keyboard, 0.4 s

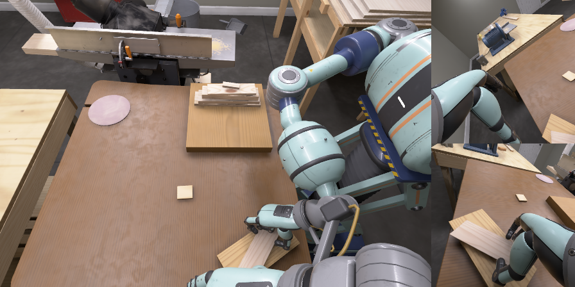R 144 635 129, -3 96 -29, -86 12 49, 28, tips 16 18 107, 16 77 107, 7 45 62, -10 43 55. L 33 397 11, 1 100 0, 100 -1 1, 96, tips 15 12 123, 21 -106 124, 4 -106 125, -13 -107 122. Camera 659, 2 83 56, 100 -2 0

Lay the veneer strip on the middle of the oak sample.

R> f4 x15
